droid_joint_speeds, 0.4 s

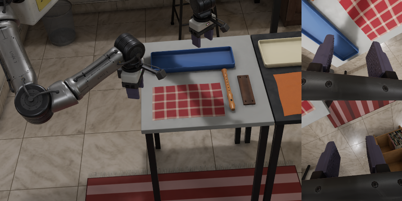R joints 50 40 -58 110 63 -103 49, 478 -198 344, 0 0 -100, 17 -99 0, 45. L joints 49 29 -53 82 53 -97 12, 575 209 275, -1 0 -100, -45 -89 0, 55. Torso joints 562. Base. Camera 1024 -1150 1359, -33 63 -70, 92 39 -8

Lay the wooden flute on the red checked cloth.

[0.53, -0.33, -0.60, 0.24, 0.30, 0.06, 0.52, 0.75, 0.43, -0.16, -0.13, -0.67, 0.16, 0.08, -1.29, 0.41, 0.001, 0.000, 0.000, 0.000]
